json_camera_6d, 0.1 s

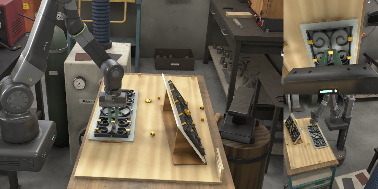R -121 107 1578, -2 90 44, -100 -4 2, 15. Base. Camera 858, 3 -90 -44
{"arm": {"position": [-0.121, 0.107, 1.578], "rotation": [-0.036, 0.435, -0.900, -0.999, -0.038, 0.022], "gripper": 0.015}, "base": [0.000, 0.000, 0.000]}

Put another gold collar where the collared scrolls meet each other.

{"arm": {"position": [-0.121, 0.109, 1.579], "rotation": [-0.035, 0.435, -0.900, -0.999, -0.038, 0.021], "gripper": 0.006}, "base": [0.000, 0.000, 0.000]}
